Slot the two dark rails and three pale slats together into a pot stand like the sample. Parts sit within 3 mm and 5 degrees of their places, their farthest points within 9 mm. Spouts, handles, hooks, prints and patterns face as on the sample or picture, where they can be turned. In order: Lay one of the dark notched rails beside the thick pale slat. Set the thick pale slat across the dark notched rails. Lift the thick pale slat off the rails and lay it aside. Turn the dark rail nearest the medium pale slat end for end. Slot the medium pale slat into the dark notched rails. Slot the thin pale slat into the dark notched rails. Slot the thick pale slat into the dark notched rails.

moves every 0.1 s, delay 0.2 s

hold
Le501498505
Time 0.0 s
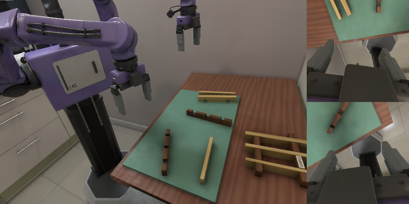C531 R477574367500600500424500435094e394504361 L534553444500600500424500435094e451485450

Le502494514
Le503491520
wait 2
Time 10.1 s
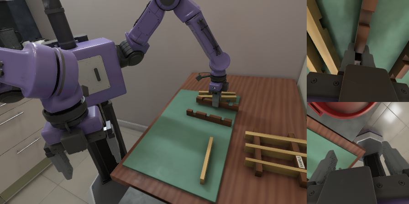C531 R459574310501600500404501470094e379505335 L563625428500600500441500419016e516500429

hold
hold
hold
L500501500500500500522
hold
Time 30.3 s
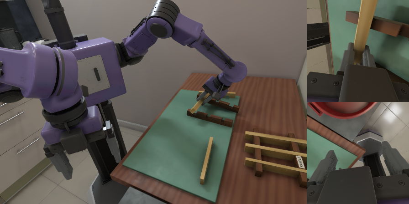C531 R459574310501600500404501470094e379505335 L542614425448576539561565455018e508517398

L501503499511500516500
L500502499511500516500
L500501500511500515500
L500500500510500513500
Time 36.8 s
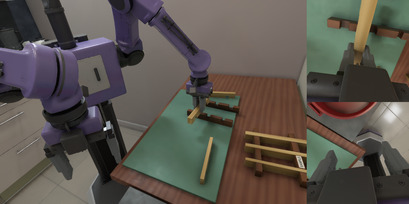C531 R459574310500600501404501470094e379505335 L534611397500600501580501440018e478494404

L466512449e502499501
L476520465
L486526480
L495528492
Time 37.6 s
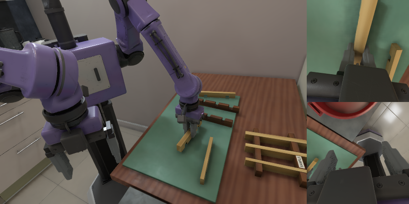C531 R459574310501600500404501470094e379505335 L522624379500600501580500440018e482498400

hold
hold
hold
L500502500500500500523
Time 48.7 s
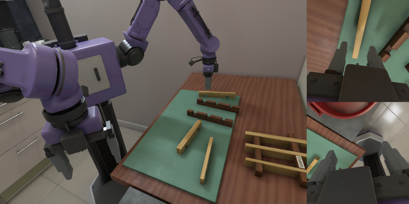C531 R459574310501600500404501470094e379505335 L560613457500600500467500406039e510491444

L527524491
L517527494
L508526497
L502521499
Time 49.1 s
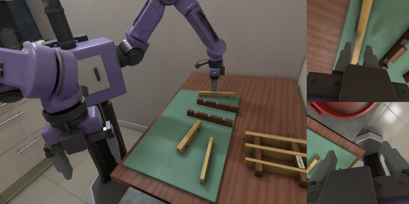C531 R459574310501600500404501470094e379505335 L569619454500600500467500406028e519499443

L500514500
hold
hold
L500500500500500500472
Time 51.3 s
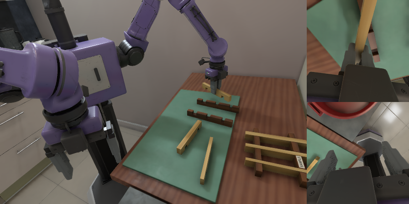C531 R459574310501600500404501470094e379505335 L562612434500600500404500471014e510491444

L485502462500553500500
L486502465500550500500
L487503469500544500500
L490506476499532500500
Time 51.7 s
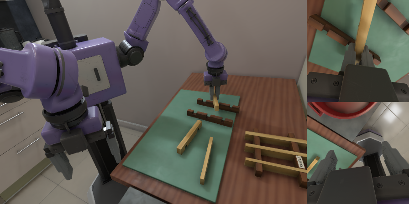C531 R459574310501600500404501470094e379505335 L557612422501600501405500530014e510492445

L493508484499521501500
L497507492
hold
L500502500500501500500
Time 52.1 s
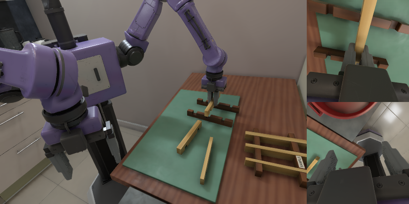C531 R459574310501600500404501470094e379505335 L554615416500600500418500557014e513493446

hold
hold
hold
L501503501
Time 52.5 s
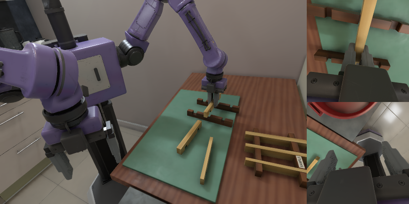C531 R459574310501600500404501470094e379505335 L554615416500600500419500558014e513493446

L502508502500501500500
L502513502
L501516502
L500517501
L499517500
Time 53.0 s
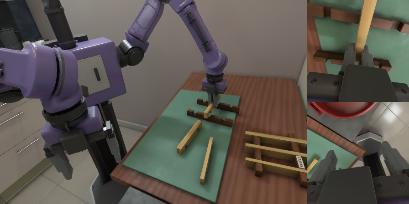C531 R459574310501600500404501470094e379505335 L555618416500600500419500559014e515495445

L499517500
L499518500
L500518500
L500516500
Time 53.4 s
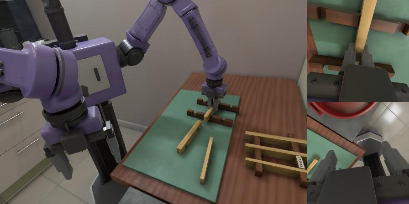C531 R459574310501600500404501470094e379505335 L555623416500600500419500559014e518498443

L500511500
hold
hold
hold
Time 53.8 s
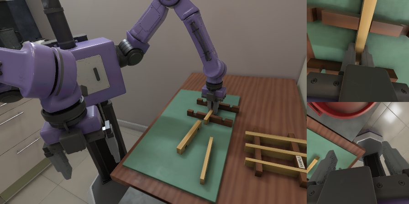C531 R458574311501600500404501470094e379505335 L555626416500600500419501559014e520500442

hold
hold
L500504500
L500500500500500500523
L500498500
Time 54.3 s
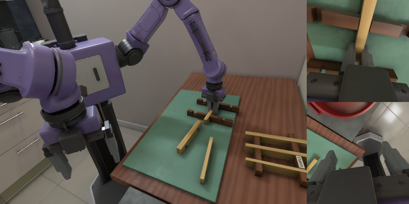C531 R458574310501600500404501470094e379505335 L555626416500600500419500559014e520500442

hold
hold
L499497501
L500493500
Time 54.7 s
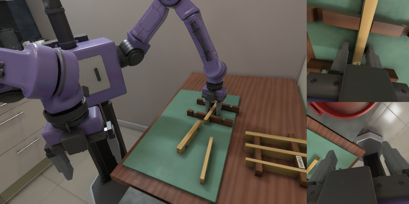C531 R459574310501600500404501470094e379505335 L555626416500600500419500559037e519499442

L500487500
L500473497
L497461492500499500500
L491460476500497500500
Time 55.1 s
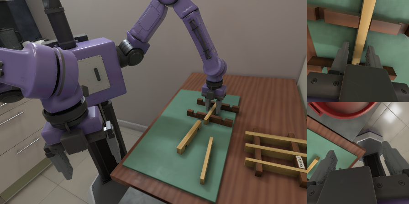C531 R459574310500600501404501470094e379505335 L555622416500600500419500559037e517497444

L485468459500496500506
L481483443501494500500
L479494433501493500500
L477501429500493501500
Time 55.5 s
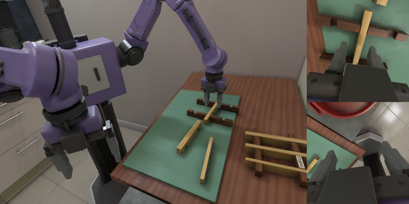C531 R459574311501600500404501470094e379505335 L552611408501600500417501556043e511492443

L476504428499493501500
L476504429499493500500
L476504430499493500500
L477504434499493500500
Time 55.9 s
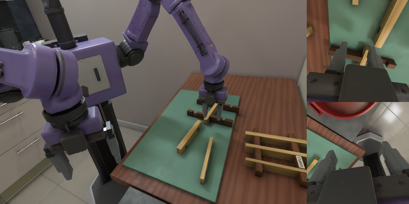C531 R459574310501600500404501470094e379505335 L544611383500600501413500549043e506494425

L480504440499494500500
L485503454499495500500
L490502468
L494501483
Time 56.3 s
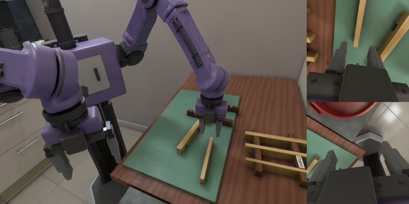C531 R459574310501600500404501470094e379505335 L537612365501600501410500543043e503497414

hold
hold
hold
hold
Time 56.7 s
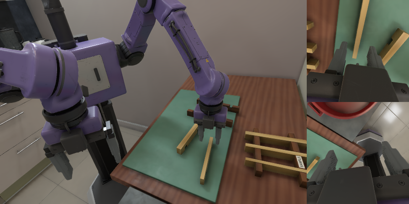C531 R459574310501600500404501470094e379505335 L535613359501600500409501541043e501499409

L498502495500500500481
L496506488
L491512478
L488518471
L489524474
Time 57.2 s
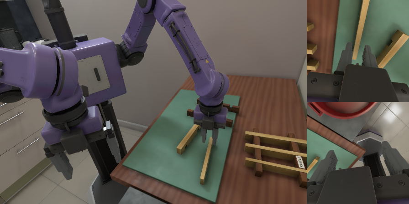C531 R459574310501600500404501470094e379505335 L535613358500600500409501541024e501500409

L493527483
L496526492
L499522497
L500514500
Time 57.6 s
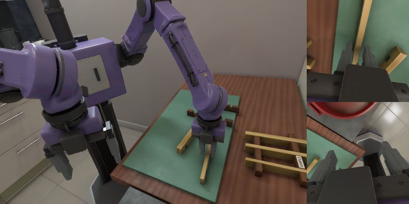C531 R459574310501600500404501470094e379505335 L531621349500600500409500541024e501507400

L500507500
hold
L500500500500500500476
L500500501
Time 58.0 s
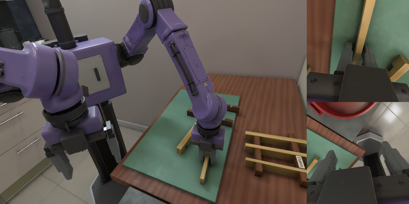C531 R459574310501600500404501470094e379505335 L531626349500600500409500541024e502510399

hold
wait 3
L500493500
L500484501
L503468504
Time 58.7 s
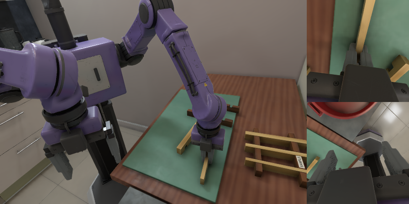C531 R459574310501600500404501470094e379505335 L531626349500600500409500541010e502509399

L507457512500501500500e493474521
L518459529500503500500
L528471546500504501500
L537486560501506501500
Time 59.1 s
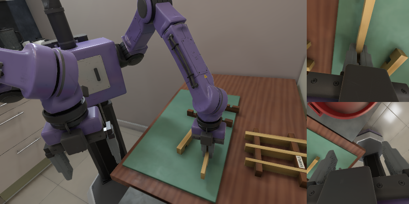C531 R459574310501600501404501470094e379505335 L532616351501600500409501542010e500502405

L541496566501506501500
L542502568501507500500
L542503569500507500500
L542504569500507499500
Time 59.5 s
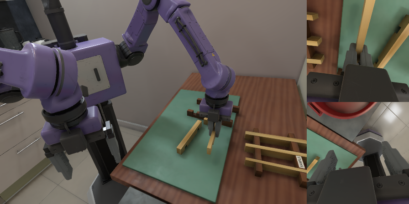C531 R459574310501600501404501470094e379505335 L542611367500600500412500547010e506498415

L541504569500507500500
L540504565501506500500
L536505559501506500500
L527507545
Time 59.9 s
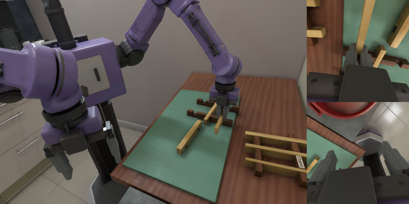C531 R459574310501600501404501470094e379505335 L558612391500600499416500554010e516498434

L518509530501503499500
L509507515
L504504506
hold
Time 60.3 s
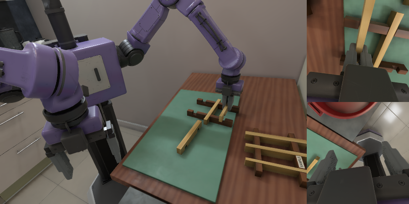C531 R459574310501600500404501470094e379505335 L567614405500600500419500558010e520500441

hold
hold
L500504501
L501508502500501500500
L501513502
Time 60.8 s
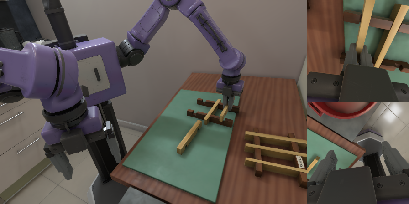C531 R459574310501600500404501470094e379505335 L568615406500600500419500558010e520500441

L501516501
L500517500
L500518500
L500517500
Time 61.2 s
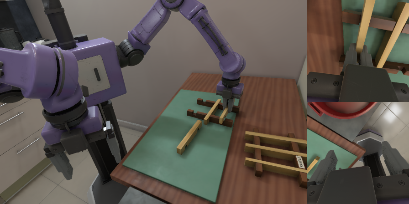C531 R459574310501600500404501470094e379505335 L568620407500600500419500559010e522503440

L500518500
L500517500
L500516501
L500510500
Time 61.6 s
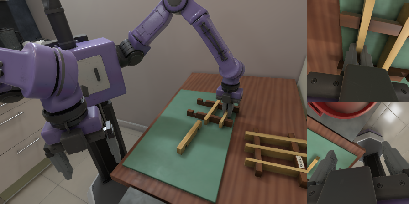C531 R459574310501600500404501470094e379505335 L568626407500600500419500559010e524506438

hold
hold
hold
L500504501
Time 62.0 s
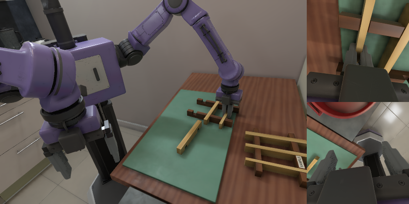C531 R458574311501600500404501470094e379505335 L568626407500600500419500559010e525507438

L500499501500500500523
L500498501
hold
L499497500
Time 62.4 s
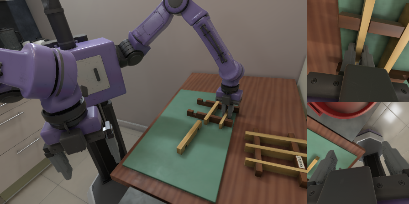C531 R459574310501600501404501470094e379505335 L568626407500600500419500559033e524506438

L499497500
L499494499
L500488499
L498475499
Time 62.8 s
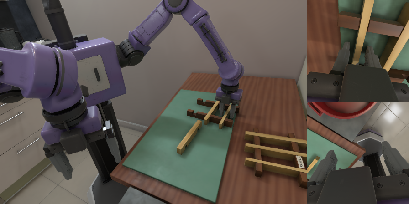C531 R459574310501600500404501470094e379505335 L568625407501600500419500559033e524506438

L494464497
L480461490
L465467482500500501510
L450481475
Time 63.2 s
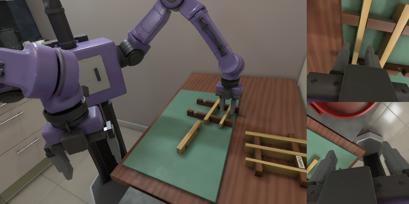C531 R459574310500600500404501470094e379505335 L567617406501600500419501559033e521502440

L442492471
L438501469
L438504469500501500500
L442504471
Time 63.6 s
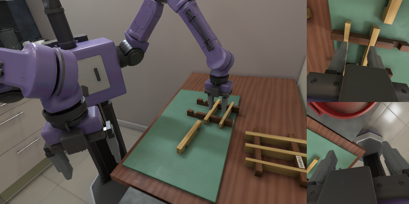C531 R459574310500600501404501470094e379505335 L549611397500600500419500559043e510493436

L448504475
L460503481
L473502487
L485501493
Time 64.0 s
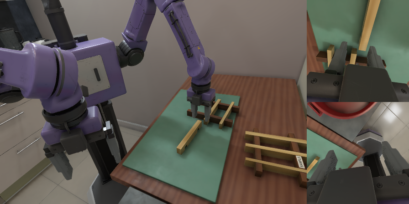C531 R459574310501600500404501470094e379505335 L532612389501600500420501560043e502489429

hold
hold
hold
L497503495500500500488
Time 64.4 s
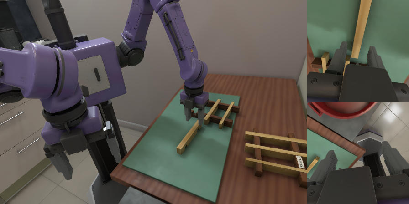C531 R459574310501600500404501470094e379505335 L528613387500600500420500560043e500489427

L493506489
L486513479
L482518473
L483524477
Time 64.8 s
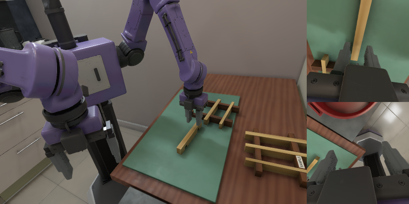C531 R459574310501600500404501470094e379505335 L527614386500600500420500560031e500489426

L489527485
L495526494
L499522498
L499514500
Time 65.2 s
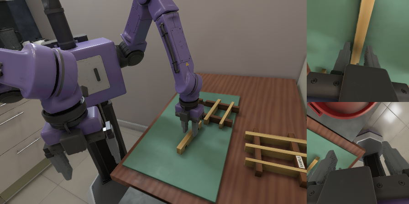C531 R459574310501600500404501470094e379505335 L522621379500600500420500560031e500493417

L499507500
hold
L500500500500500500469
hold
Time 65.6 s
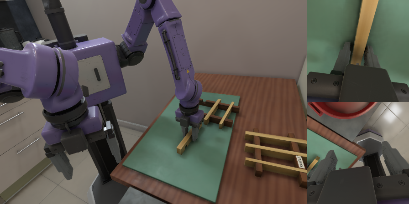C531 R459574310501600500404501470094e379505335 L521626379500600500420500560031e502497413

hold
L500500500
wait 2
L500493500e496496502
L500484500e493490508
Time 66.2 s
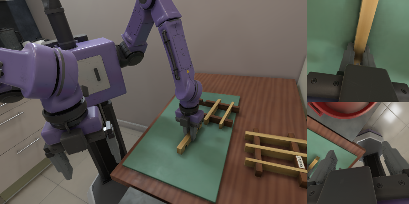C531 R459574310501600500404501470094e379505335 L521626379500600500420500560018e502497413

L500468501e487481518
L502456505e485476529
L513459521e492478538
L526471539e502484543
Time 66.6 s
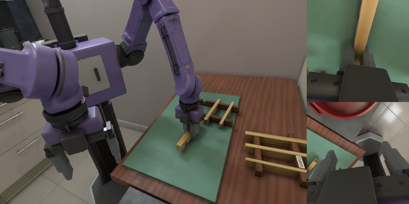C531 R459574310501600501404501470094e379505335 L522620379500600500420500560018e500494415

L534487557500499501500e512491544
L537498566
L533503572
L527505574
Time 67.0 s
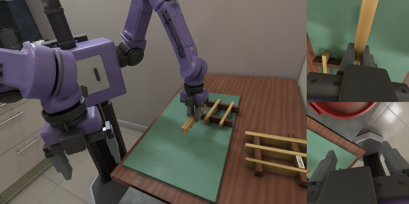C531 R459574310501600501404501470094e379505335 L531611393500600499419500559018e501488432

L519505573
L514506567e500499528
L510508551e499500512
L507510534e501501498
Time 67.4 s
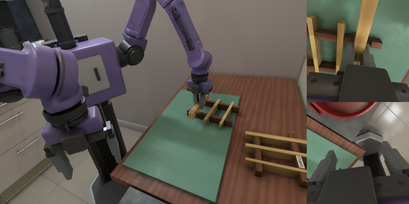C531 R459574310501600501404501470094e379505335 L539612416499600499419500559018e504487446

L504508517501499499500
hold
L500501503
hold
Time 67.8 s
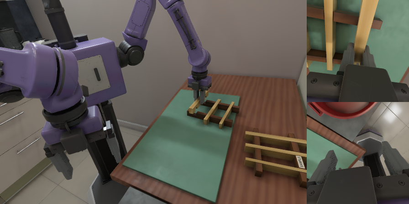C531 R459574310501600501404501470094e379505335 L541615425500600500419500558018e504488446

hold
hold
L501504501
L502508502500501500500
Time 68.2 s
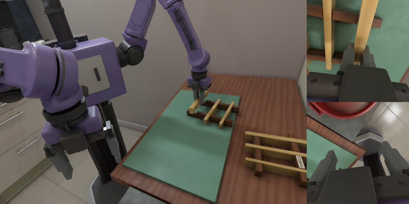C531 R459574310501600500404501470094e379505335 L541615425500600500419500558018e504487446

L502513503
L501516502
L500517501
L500517500
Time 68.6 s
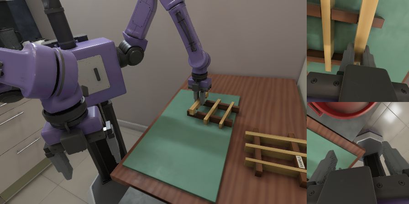C531 R459574310501600500404501470094e379505335 L542619426500600500419500559018e507489445

L499518500
L499518500
L500518500
L500515500
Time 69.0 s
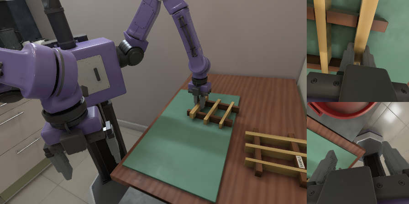C531 R459574310501600500404501470094e379505335 L541624426500600500419500559018e512493443

L500510500
hold
hold
hold
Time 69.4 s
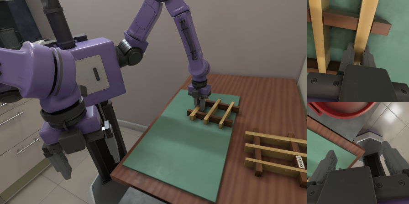C531 R458574310501600500404501470094e379505335 L542626426501600500419501559018e513494441

L500504501
L500500501500500501523
L500499501
hold
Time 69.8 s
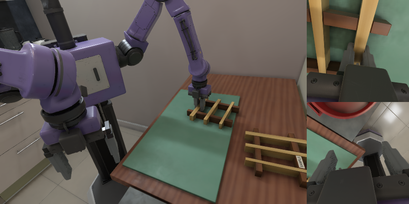C531 R458574310501600500404501470094e379505335 L542626426500600500419500559018e513494441

L499497500
hold
L499492499
L500484499
